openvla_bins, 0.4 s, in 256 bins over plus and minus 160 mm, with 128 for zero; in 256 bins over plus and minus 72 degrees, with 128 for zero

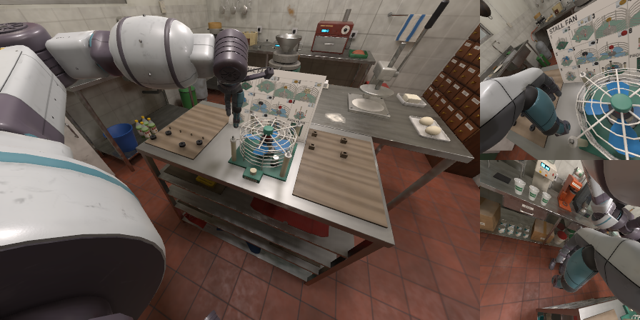R 638 195 103, 0 71 71, -76 45 -46, 36, tips 21 30 153, 30 86 155, 6 86 155. L -22 -165 615, 0 70 71, 18 70 -69, 67, tips 21 -17 153, 30 -105 154, 6 -103 154. Base. Head 45 45. Camera 496, 0 -71 -70

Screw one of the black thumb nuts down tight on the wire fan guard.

128 128 128 128 128 128 76 128 128 128 128 128 128 128 128 128 56 139 148 127 125 124 93 128 126 128 128 139 128 128 135 128 128 128 128 128 128
